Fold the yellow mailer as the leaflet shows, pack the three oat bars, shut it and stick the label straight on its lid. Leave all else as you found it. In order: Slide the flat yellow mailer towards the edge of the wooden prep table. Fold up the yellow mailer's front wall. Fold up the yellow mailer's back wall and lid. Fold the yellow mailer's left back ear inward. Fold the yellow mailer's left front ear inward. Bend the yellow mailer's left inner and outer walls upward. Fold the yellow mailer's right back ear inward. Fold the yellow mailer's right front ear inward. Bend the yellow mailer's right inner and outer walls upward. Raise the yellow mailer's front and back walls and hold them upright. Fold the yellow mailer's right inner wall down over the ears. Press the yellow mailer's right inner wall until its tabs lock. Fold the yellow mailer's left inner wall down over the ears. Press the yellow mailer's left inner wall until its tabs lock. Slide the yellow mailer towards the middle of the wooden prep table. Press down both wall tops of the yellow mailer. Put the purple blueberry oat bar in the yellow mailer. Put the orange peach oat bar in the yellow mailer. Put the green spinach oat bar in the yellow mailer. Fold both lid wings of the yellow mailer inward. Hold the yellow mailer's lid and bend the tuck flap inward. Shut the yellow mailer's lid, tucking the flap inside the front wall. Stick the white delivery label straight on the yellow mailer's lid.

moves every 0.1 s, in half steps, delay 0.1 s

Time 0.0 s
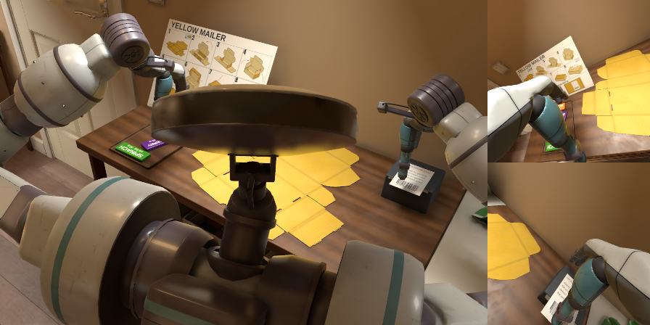C537 R605667483500600501536499593119t521486652i530630654m506630655e658662373 L457646499500600500464500407119t522514652i530370654m506370654e354651442

hold
R500496500 L500496500
R500484500e501480496 L500486500e504494503
R500470500e501460494 L500472498e506482503
R500458498e501448492 L500458498e504470501
R498452498e501446494 L498452498e507468505
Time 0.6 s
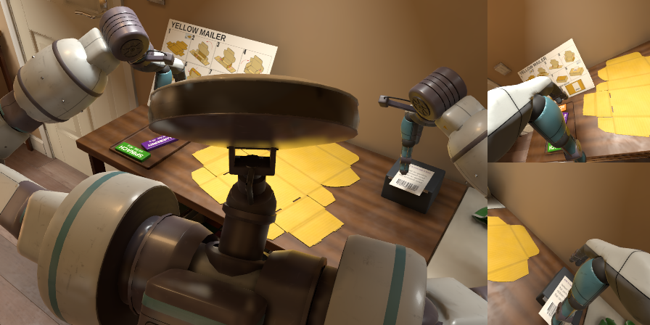C537 R605661482500600501536499593119t521486652i530630654m506630655e658654372 L457640499500600500464500407119t522514652i530370654m506370654e356647443

R500444500502500500500e501444496 L498446500502500500500e511468508
R500452500e498450498 L500452500e509470508
R502458500e498456498 L502456500e507468505
R502462500e498458498 L500462500e506468503
R500462500e498460498 L500464502e504470501
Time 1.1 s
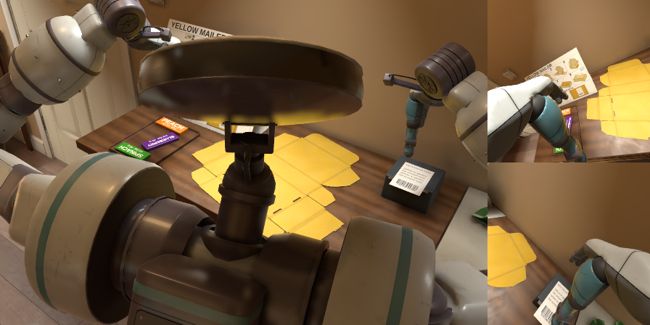C537 R605648482500600501536499593119t521486652i530630654m506630655e658641372 L457627499500600501464501407119t522514652i530370654m506370654e358639445

R498464500e498460498 L500466502e504468501
R500464500e498460498 L500464500e504468501
R500466500e499460496 L500464498e504470501
R500462500e499458496 L502462500e504468501
R500462500e499456496 L500462500e502466498
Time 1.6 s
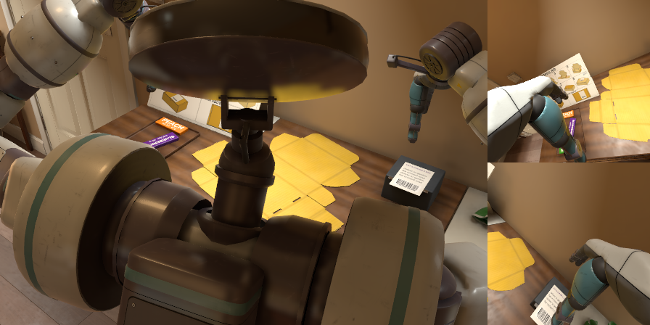C537 R605638482500600501536499593119t521486652i530630654m506630655e658630371 L457617499500600501464501407119t522514652i530370654m506370654e359630445

R500462500e497458495 L500464500e502466498
R500462500e497456495 L500462500e503464496
R500460500e497450493 L500458500e503460496
R500464500e497448491 L500462500e499458494
R500478500e498458489 L500476500e498464489
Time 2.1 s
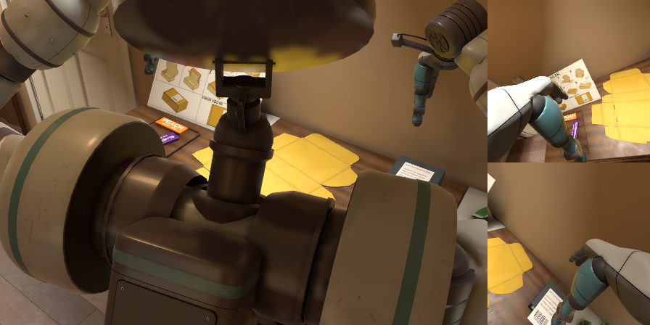C537 R605628482500600501536499593119t521486652i530630654m506630655e657617369 L457607499500600501464501407119t522514652i530370654m506370654e359620444

R500494500498500500500e499478494 L500492502498500500500e499482494
L502502502
R502504502
hold
hold
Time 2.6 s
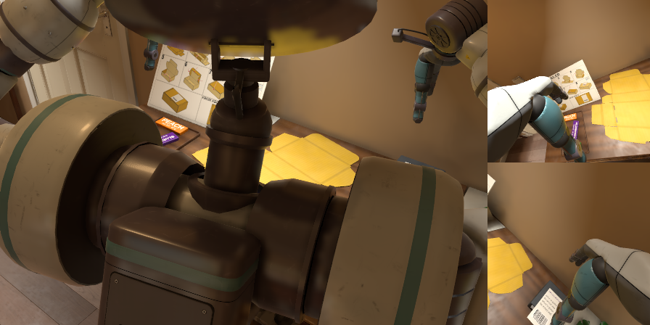C537 R605627483500600500536500593119t521486652i530630654m506630655e657615368 L458606499500600500464500407119t522514652i530370654m506370654e359618443

hold
B499501500
B497504498
B494508496
L496498499 B491512494
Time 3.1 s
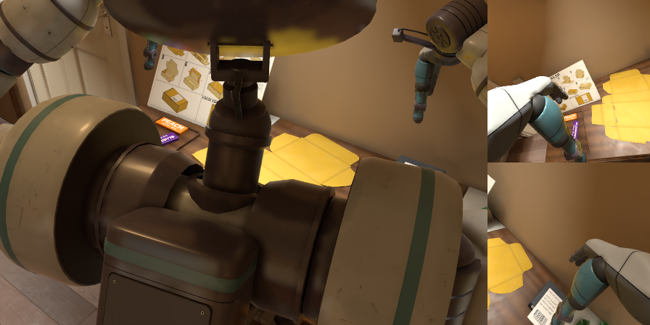C537 R605627482500600500537500593119t521486652i530630654m506630655e655615367 L457606499500600500463500407119t522514652i530370654m506370654e358618444

B487516493
B484519491
B482523489
B479527488
B477530487
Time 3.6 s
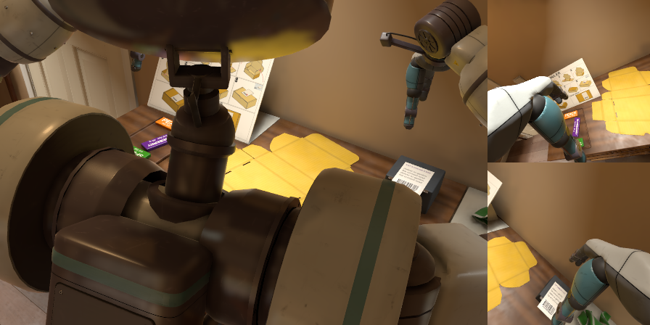C537 R598627474500600501539499592119t521486652i530630654m506630655e646615360 L450606496500600500461500408119t522514652i530370654m506370654e351618444

R496498499 B475532485
B474534484
B472536483
B471537483
B470538482
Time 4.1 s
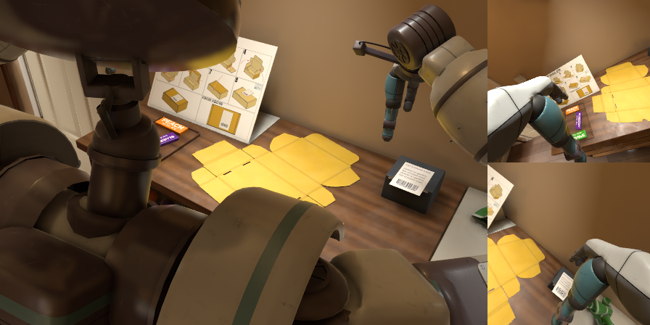C537 R582627460500600500545499589119t521486652i530630654m506630655e621615341 L437606492500600500455500411119t522514652i530370654m506370654e333618446

B469539482
B469540482
B470539482
B471538482
B472537483
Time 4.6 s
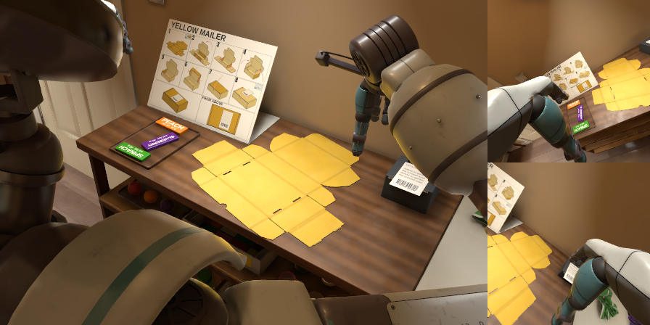C537 R565627446500600501551499586119t521486652i530630654m506630655e596615325 L422606488500600500449500414119t522514652i530370654m506370654e316618449

B473535484
B474533485
B476531486
B478528487
B480525488
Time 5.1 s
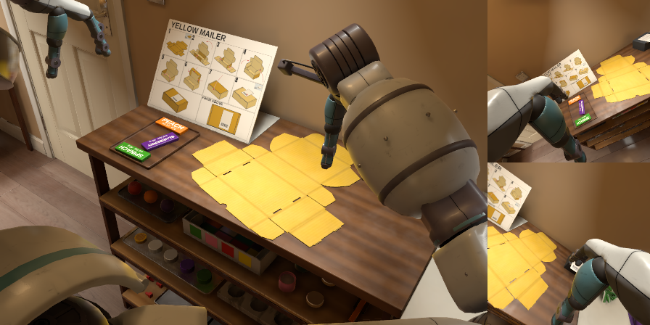C537 R550627436500600501556499583119t521486652i530630654m506630655e575615313 L409606485501600500444500417119t522514652i530370654m506370654e301618453

B483521490
B486518492
B489514494
B492510495
B495506497
